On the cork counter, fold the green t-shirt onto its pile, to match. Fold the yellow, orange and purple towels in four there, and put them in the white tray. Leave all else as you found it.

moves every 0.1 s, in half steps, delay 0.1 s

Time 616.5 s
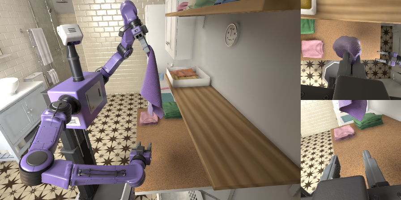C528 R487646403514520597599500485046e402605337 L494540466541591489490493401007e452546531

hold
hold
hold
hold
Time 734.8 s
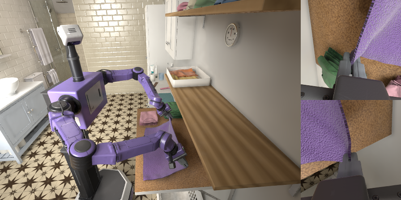C528 R541669388556583504583444505003e433609354 L534669495553581524417556495007e469599554

R524516503e511518515 L523516501500500494500
L514508501
R506504500
hold
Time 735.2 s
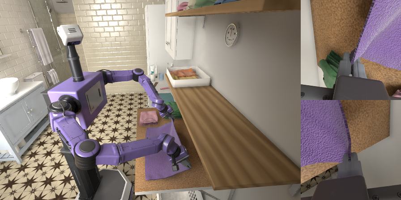C528 R545672388558581504581442505003e435612356 L538672495555579525419558495007e470601552

hold
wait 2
R490496501499502496500 L492498500500500497500
R479492500 L482494500499500496500
R465488500499504496500 L470488500500502494500
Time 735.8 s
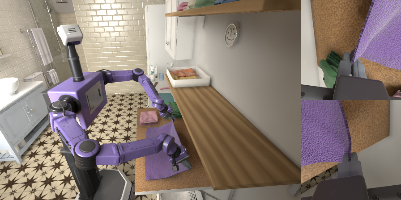C528 R544672388559581504581441505003e434612355 L537672496556579525419559495007e469601553

R455484500499504496500 L463484501
R450484502 L460484501502502496500
R449484500500502494500 L460486501500502497500
R449490500502502496500 L460490501499504496500
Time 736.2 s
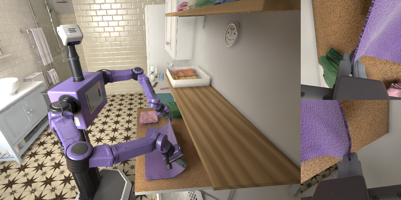C528 R536669388561579502579439504003e428610350 L531670496559577524421561496007e468599556

R449494500502502496500 L460494501499504496500
R448500501500504494500e459500475 L459498502500504494500
R448502501e457504477 L457502501500504494500
R448504501500504494500 L459504502499504493500
